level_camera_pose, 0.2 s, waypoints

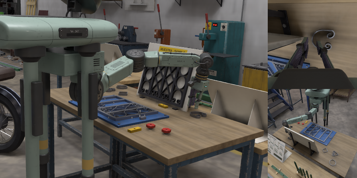R 342 459 1757, -13 98 16, 62 21 -76, 26. Base. Camera 1359, 1 22 98, 100 -4 0
R586615689487598516562521424026 B500500500

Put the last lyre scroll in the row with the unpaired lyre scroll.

hold
